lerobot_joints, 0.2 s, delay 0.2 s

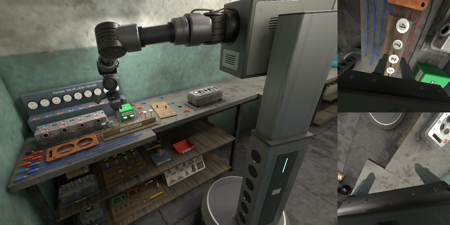R joints 123 35 -127 123 -62 14 -158, 450 -260 1102, 0 0 -100, 48 88 0, 110. L joints 90 91 -121 85 -59 2 10, 284 697 901, 0 0 -100, 97 26 0, 36. Torso joints 838. Base. Camera -598 596 1341, 87 -19 -45, -24 -97 -6
{"right_j1.pos": 123.0, "right_j2.pos": 34.8, "right_j3.pos": -126.7, "right_j4.pos": 123.3, "right_j5.pos": -61.9, "right_j6.pos": 13.8, "right_j7.pos": -158.4, "right_grip.pos": 100, "left_j1.pos": 89.9, "left_j2.pos": 90.9, "left_j3.pos": -121.5, "left_j4.pos": 85.1, "left_j5.pos": -58.5, "left_j6.pos": 2.5, "left_j7.pos": 9.9, "left_grip.pos": 32, "t1.pos": 837.9, "forward.pos": 0.0, "left.pos": 0.0, "turn_left.pos": 0.0}

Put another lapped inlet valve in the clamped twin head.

{"right_j1.pos": 123.0, "right_j2.pos": 34.8, "right_j3.pos": -126.7, "right_j4.pos": 123.3, "right_j5.pos": -61.9, "right_j6.pos": 13.8, "right_j7.pos": -158.4, "right_grip.pos": 100, "left_j1.pos": 89.7, "left_j2.pos": 90.9, "left_j3.pos": -121.6, "left_j4.pos": 85.1, "left_j5.pos": -58.2, "left_j6.pos": 2.5, "left_j7.pos": 9.9, "left_grip.pos": 0, "t1.pos": 837.8, "forward.pos": 0.1, "left.pos": 0.0, "turn_left.pos": 0.0}
